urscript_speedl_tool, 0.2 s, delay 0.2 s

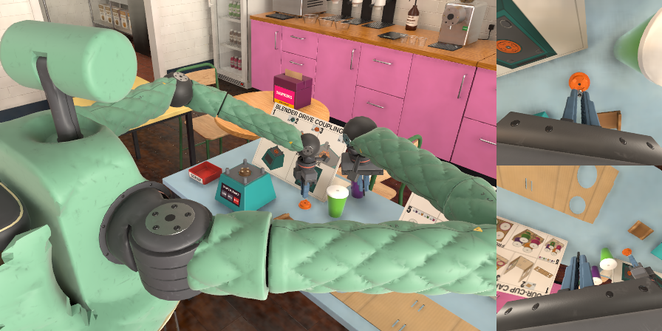R 330 656 973, 23 95 23, -95 16 27, 4. L 206 884 1268, 0 100 0, 22 0 -98, 9. Base. Camera 946, -1 51 86, 100 1 0

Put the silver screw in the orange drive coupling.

speedl(in_tool([0.000, 0.000, 0.000, 0.00, 0.00, 0.00]), a=5) # right
rq_move(255) # right
speedl(in_tool([0.007, -0.003, 0.048, 0.00, 0.00, 0.00]), a=5) # left
rq_move(255) # left
set_base([0.000, 0.000, 0.00])
